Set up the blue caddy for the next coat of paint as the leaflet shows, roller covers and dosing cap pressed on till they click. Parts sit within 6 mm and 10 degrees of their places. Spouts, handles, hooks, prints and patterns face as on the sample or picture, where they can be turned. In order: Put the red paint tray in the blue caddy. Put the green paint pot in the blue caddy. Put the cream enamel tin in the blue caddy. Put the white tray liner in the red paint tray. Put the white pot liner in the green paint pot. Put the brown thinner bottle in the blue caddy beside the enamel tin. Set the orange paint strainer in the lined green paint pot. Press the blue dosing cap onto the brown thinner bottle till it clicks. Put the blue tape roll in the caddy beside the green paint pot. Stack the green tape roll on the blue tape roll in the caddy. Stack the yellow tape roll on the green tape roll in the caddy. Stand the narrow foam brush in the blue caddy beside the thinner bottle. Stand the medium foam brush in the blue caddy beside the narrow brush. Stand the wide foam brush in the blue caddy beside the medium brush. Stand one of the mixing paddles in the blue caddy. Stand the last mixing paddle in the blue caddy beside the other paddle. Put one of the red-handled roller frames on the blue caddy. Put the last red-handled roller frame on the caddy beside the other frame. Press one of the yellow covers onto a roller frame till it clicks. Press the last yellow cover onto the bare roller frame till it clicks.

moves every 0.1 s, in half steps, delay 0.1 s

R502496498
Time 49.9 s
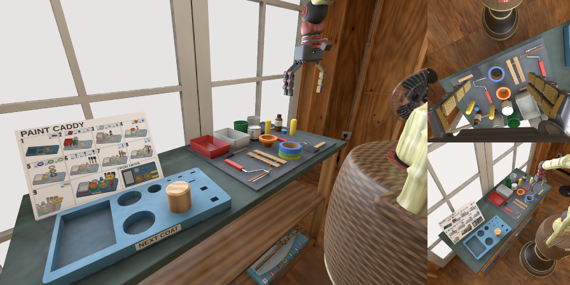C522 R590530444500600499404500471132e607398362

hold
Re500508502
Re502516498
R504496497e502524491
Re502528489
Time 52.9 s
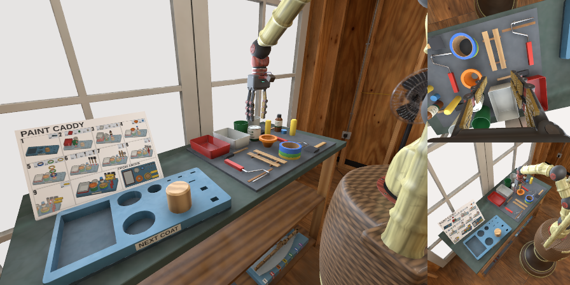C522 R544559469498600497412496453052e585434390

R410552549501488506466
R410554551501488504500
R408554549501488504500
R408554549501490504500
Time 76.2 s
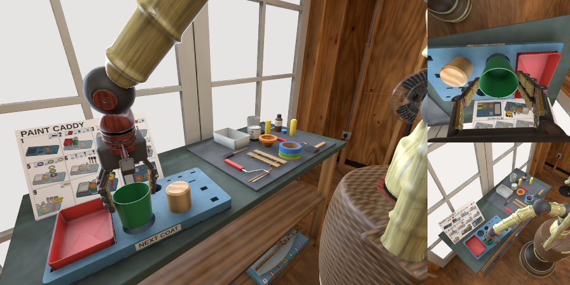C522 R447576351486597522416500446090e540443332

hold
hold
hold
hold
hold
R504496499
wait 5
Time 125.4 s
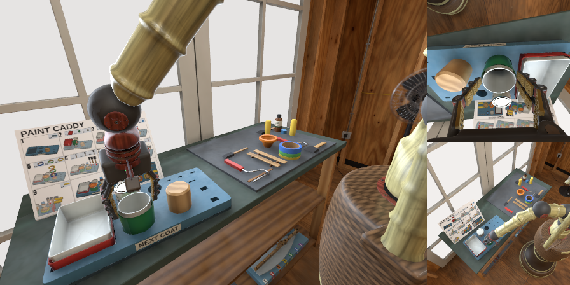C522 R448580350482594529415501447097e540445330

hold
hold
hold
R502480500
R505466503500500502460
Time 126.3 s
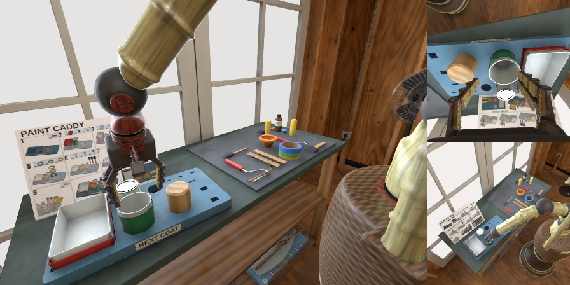C522 R453573357482594529414500449097e546439333

R572478594500512498500
R576480595500512500500
R576478595500514500500
R576478595500514498500
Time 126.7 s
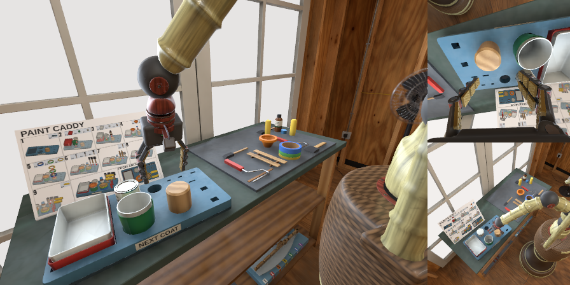C522 R466570373484594529410499456095e553435339

R574476595500514498500
R577480597502514498500
R577480597502514500500
R577480597500514500500
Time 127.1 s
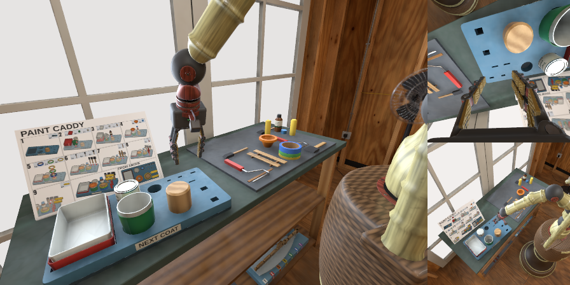C522 R481566393488595530407499464062e563430346

R577482597500514498500
R575484597500514498500
R577488597502514498500
R577490597502512500500
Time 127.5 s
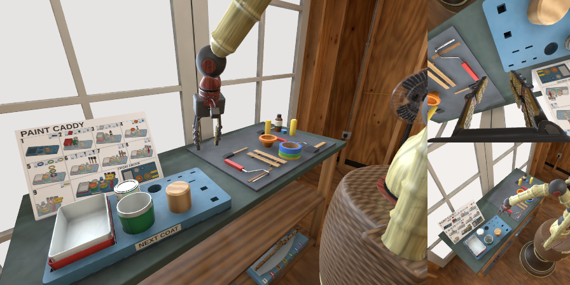C522 R497563414491595530403499474057e572427354

R577490597500512500500
R578492596500514498500
R577494597500514498500
R577496597502514498500
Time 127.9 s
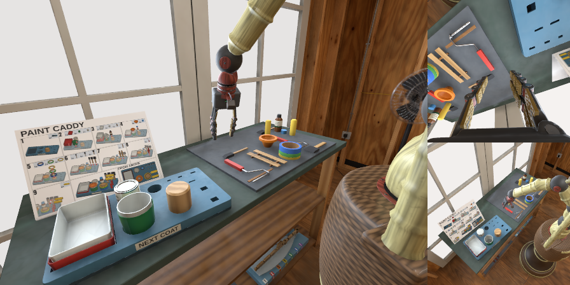C522 R512562434494595529402499483057e577426362

R577496597502514500500
R577496597502514500500
R577496597500512500500
R577496597500512498500
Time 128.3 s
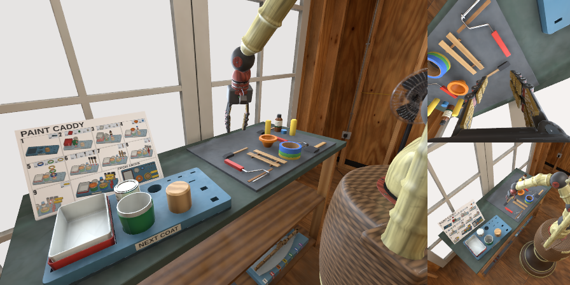C522 R525562451496595530400498491057e580427368

R577496597500514498500
R577496597502514500500
R577496597502514500500
R578498596500512500500
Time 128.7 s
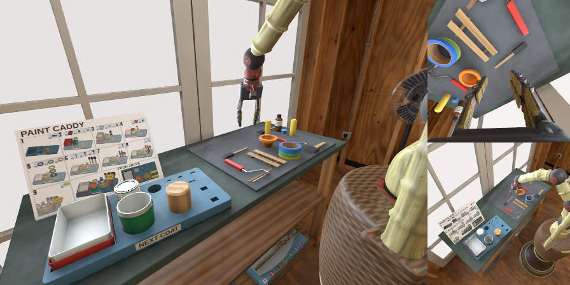C522 R542562473499596529400498501057e585431381

R577498597500514498500
R577500597500514498500
R576500595502514500500
R576500595502512500500
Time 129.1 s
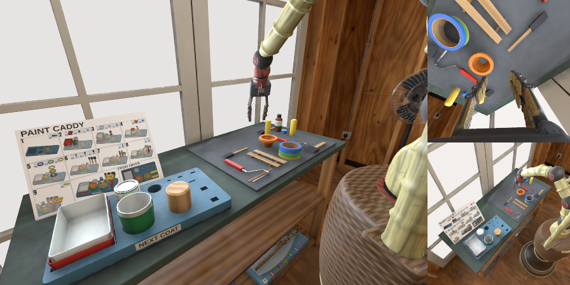C522 R555563490502596527400499509057e588435390

R577500597502512500500
R576502595500514498500
R576504595500514500500
R577504597500514500500
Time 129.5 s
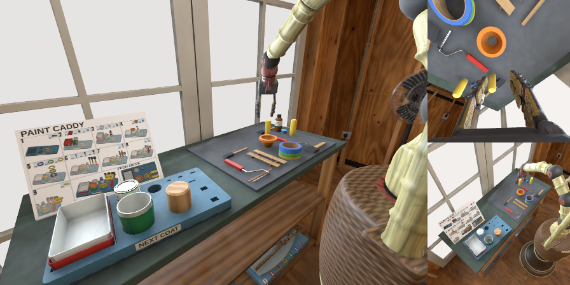C522 R570564509504596526402499518057e592442402

R577504597502512500500
R576504595502512498500
R576504593502512500500
R576504593500514500500
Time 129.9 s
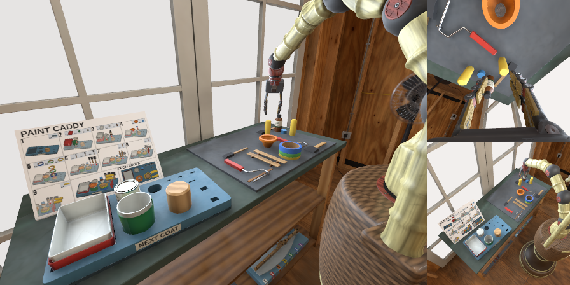C522 R585565529507597525404500526057e598453415

R570504586500512500500
R560504576502510500500
R544502556502508500500
R532498536
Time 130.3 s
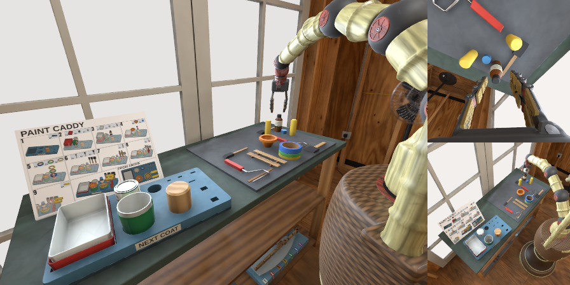C522 R600567547508597524406499535057e604470429

R516496519502504498500
R508496509
hold
hold
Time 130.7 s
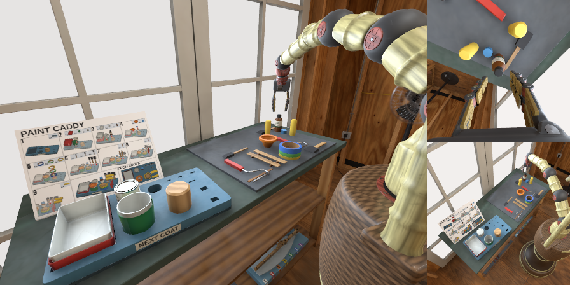C522 R602567550509597524407500536057e605475431

hold
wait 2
R497496495
hold
hold
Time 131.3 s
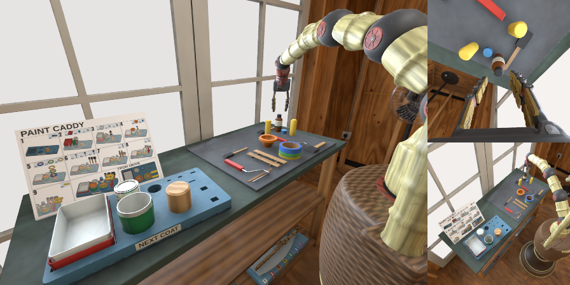C522 R602567550509597524407500536057e605474431

hold
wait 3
R501506494
R500520492
R501536494
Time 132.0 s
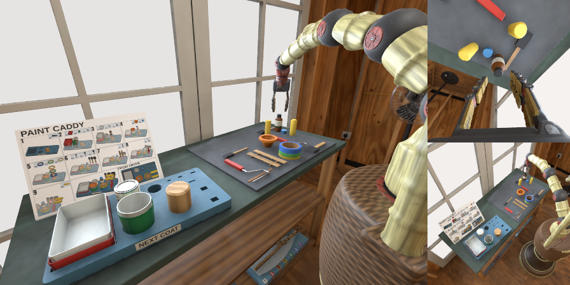C522 R602569550510597524407500536057e605474431

R499546496
R500552498
R499552496
R501550496
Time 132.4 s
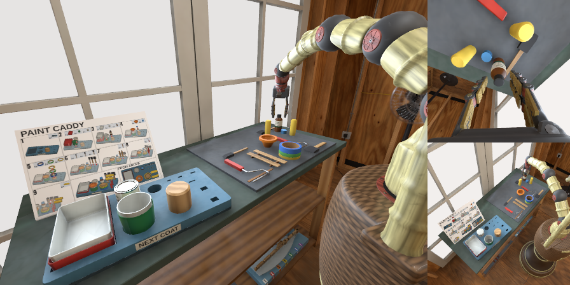C522 R602580550510597524407500536057e605479433

R501546496
R499534496
R500522498
R500508498
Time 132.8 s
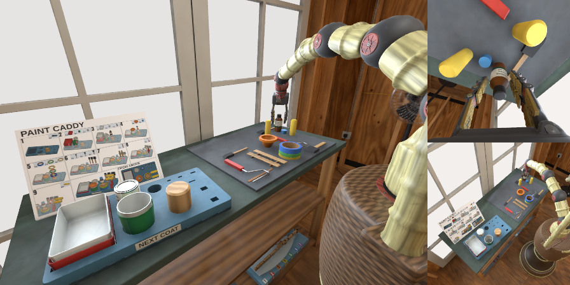C522 R602588550510597524407500536057e604483434

hold
hold
R499496496500500502482
R499496496
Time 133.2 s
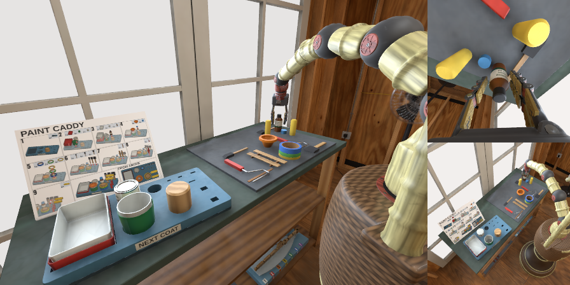C522 R602588550509597524407500536057e605484434

hold
hold
hold
hold
